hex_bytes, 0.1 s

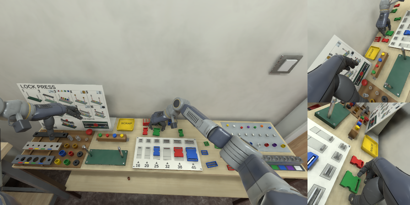R 20 665 454, 0 100 0, -99 0 15, 31, tips 15 15 124, 16 78 125, 7 44 74, -10 40 66, -21 39 60. L -347 437 309, 0 100 0, -54 0 -84, 96, tips 15 12 123, 21 -106 124, 4 -106 125, -13 -107 122, -28 -104 102. Base. Camera 1481, 0 70 71, 100 0 0

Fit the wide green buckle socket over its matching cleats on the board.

800800800800800800B9F7FF83A7FF8007CC800800800800800800800800800800800800800800800800000800800800800800800800800800800800800800800800800800800
